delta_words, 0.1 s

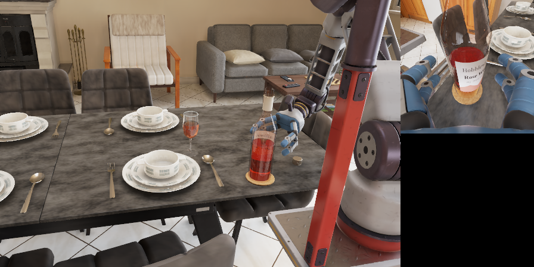R 230 459 952, -68 37 -63, -68 -1 73, 99, tips 18 -58 147, 18 57 147, -18 58 147, -18 -57 147. Base. Camera 1346, 1 42 91, 100 -3 0

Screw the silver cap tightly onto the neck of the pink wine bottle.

R right 22 up 1 away 31 tipaway 2 ccw 2 tipright 2 close 14t500511500i500495500m500495500r500506500 B500500500
